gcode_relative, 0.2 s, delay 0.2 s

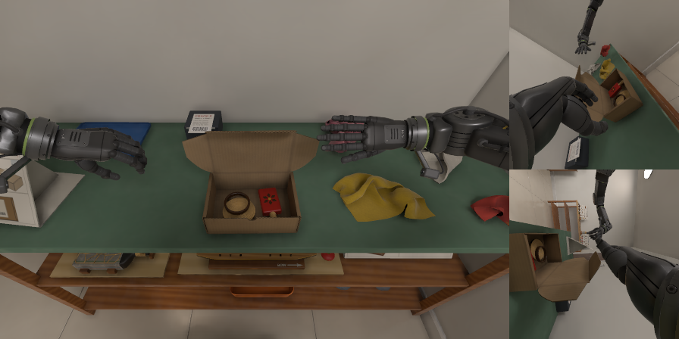R 520 -189 226, 57 57 -59, -41 82 39, 23, tips 47 87 62, 22 118 85, 4 129 86, -14 121 82, -33 104 70. L 435 242 230, 25 -23 -94, -15 95 -27, 40, tips 12 -13 104, 17 -66 105, 3 -66 106, -11 -66 102, -23 -68 92. Base. Head 0 46. Camera 134 0 547, 70 0 -72, 0 -100 0

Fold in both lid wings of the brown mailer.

T1 G91 G1 X3.4 Y-2.9 Z-9.3 A-3.1 B-6.9 C4.6 S23.0
T2 G91 G1 X0.0 Y0.0 Z0.0 A0.0 B0.0 C0.0 S39.9
